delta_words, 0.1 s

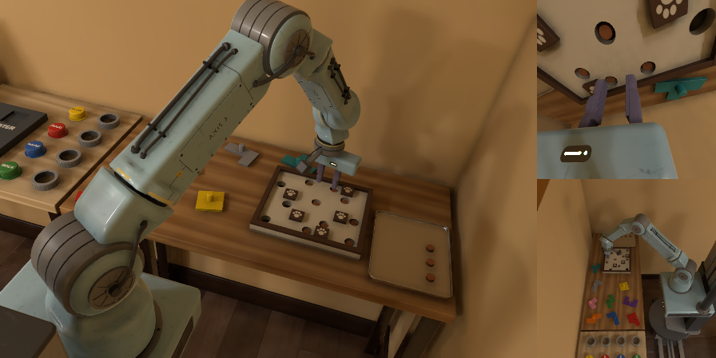R 180 671 804, 0 100 1, -88 -1 48, 28. Base. Camera 726, 5 65 76, 100 -7 0

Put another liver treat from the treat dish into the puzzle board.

R right 47 down 1 near 31 cw 16 B500500500
